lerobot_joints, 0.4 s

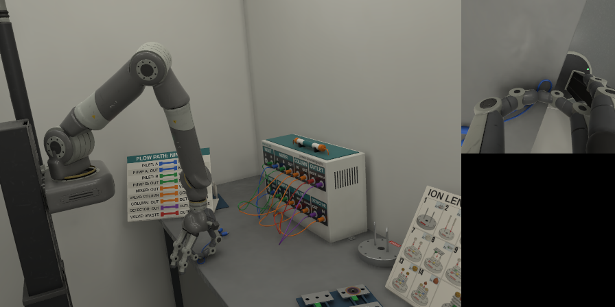R joints 43 51 21 128 -80 22 -152, 396 -148 10, -5 -1 -100, -98 -20 6, 0, tips 0 -12 158, 30 94 176, 0 6 162, -30 94 176. Torso joints 961. Base. Camera 29 -1414 689, 36 90 -25, 91 -40 -11
{"j1.pos": 42.8, "j2.pos": 50.9, "j3.pos": 20.9, "j4.pos": 128.2, "j5.pos": -80.0, "j6.pos": 21.9, "j7.pos": -152.2, "grip.pos": 0, "thumb_x.pos": 0.0, "thumb_y.pos": -11.7, "thumb_z.pos": 158.2, "index_x.pos": 30.3, "index_y.pos": 94.5, "index_z.pos": 176.1, "middle_x.pos": 0.0, "middle_y.pos": 6.4, "middle_z.pos": 161.5, "ring_x.pos": -30.3, "ring_y.pos": 94.3, "ring_z.pos": 176.2, "t1.pos": 960.7, "forward.pos": 0.0, "left.pos": 0.0, "turn_left.pos": 0.0}

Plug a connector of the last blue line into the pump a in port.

{"j1.pos": 42.6, "j2.pos": 50.7, "j3.pos": 20.5, "j4.pos": 128.4, "j5.pos": -81.8, "j6.pos": 21.3, "j7.pos": -156.2, "grip.pos": 0, "thumb_x.pos": 0.0, "thumb_y.pos": -4.3, "thumb_z.pos": 153.8, "index_x.pos": 30.3, "index_y.pos": 95.3, "index_z.pos": 176.2, "middle_x.pos": 0.0, "middle_y.pos": -7.0, "middle_z.pos": 153.1, "ring_x.pos": -30.3, "ring_y.pos": 94.4, "ring_z.pos": 176.1, "t1.pos": 960.7, "forward.pos": 0.2, "left.pos": 0.0, "turn_left.pos": 0.0}
